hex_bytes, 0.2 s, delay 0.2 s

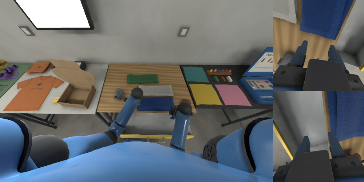R 289 732 260, 0 98 19, 0 -19 98, 49. L 3 706 362, -1 97 22, 3 22 -97, 56. Base. Head 0 56. Camera 1601, 0 83 56, 100 0 0

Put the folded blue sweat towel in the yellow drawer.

71D9498968808128006FF8438768B77547FE808688800800800800800
